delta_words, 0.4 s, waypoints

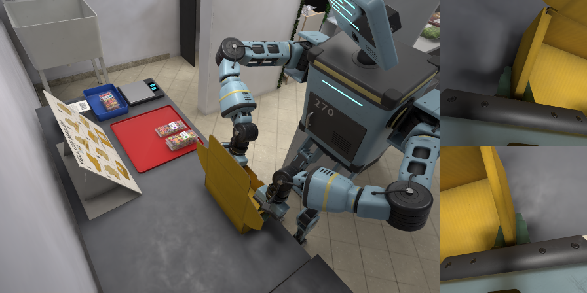R 89 850 666, -28 94 -19, -55 1 84, 9. L 208 850 468, -27 94 -20, -64 -2 76, 11. Base. Camera 1734, 6 72 69, 100 -9 0

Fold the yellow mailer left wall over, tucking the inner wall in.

R right 11 down 2 away 2 tipleft 1 close 6 L right 17 down 2 near 5 tipnear 1 ccw 1 close 9 B500500500
